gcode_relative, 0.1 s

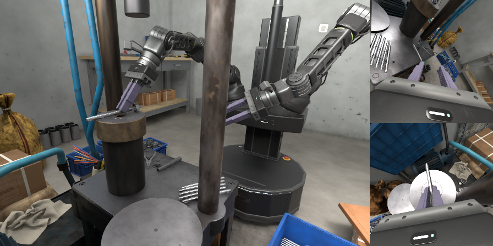R 817 -233 281, 57 -15 -81, -26 -97 0, 11. L 517 -12 221, 24 -83 -51, -68 -52 52, 46. Camera 1205 271 432, -78 -54 -31, -57 82 2

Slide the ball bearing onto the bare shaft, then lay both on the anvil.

T1 G91 G1 X0.0 Y0.0 Z0.0 A0.0 B0.0 C0.0 S0.0
